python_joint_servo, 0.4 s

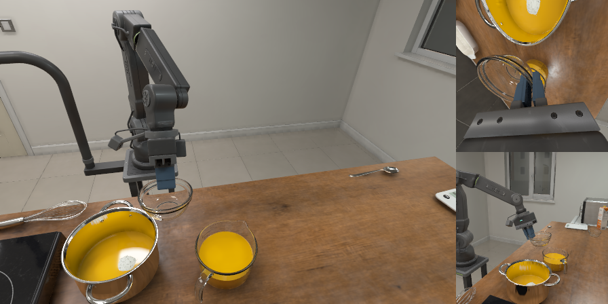R joints -20 -5 119 -13 44 -60, 381 58 1109, 41 -2 -91, -91 4 -41, 7. Camera 831 71 1487, -80 22 -56, 24 97 4
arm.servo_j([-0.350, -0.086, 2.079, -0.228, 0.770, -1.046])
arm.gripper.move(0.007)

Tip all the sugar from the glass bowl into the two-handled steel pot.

finish()
